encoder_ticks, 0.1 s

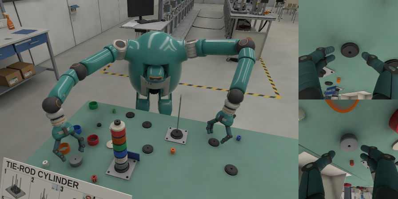R joints 89 60 -56 43 -82 72 43, 702 -382 63, 28 27 -92, -71 70 -1, 63, tips 0 -41 146, 12 39 147, -12 39 147. L joints 122 77 -124 92 -58 43 51, 557 308 34, 13 -24 -96, 87 50 -1, 65, tips 0 42 141, 12 -40 142, -12 -40 142. Torso joints 408. Base. Camera 1316 -42 746, -84 0 -54, 0 100 1
3060,2730,1411,2535,1113,2864,2539,63,0,-41,146,12,39,147,-12,39,147,3440,2920,639,3096,1387,2541,2633,65,0,42,141,12,-40,142,-12,-40,142,408,0,0,2048

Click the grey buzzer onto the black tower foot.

3056,2728,1410,2537,1112,2859,2541,63,0,-41,146,12,39,147,-12,39,147,3440,2920,639,3096,1388,2541,2633,65,0,42,141,12,-41,142,-12,-41,142,408,0,0,2048
